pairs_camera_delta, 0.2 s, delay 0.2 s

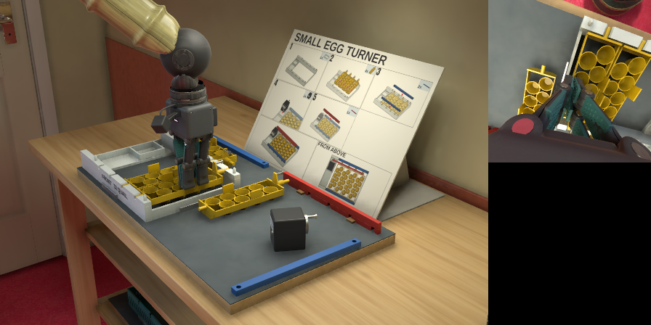R -94 27 1185, 3 92 40, -57 -31 76, 2. Camera 573, -2 -92 -40

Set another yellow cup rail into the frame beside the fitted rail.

position x=+0 y=+1 z=+0 rotation rx=+0.1 ry=-0.1 rz=+0.0 grip=-2
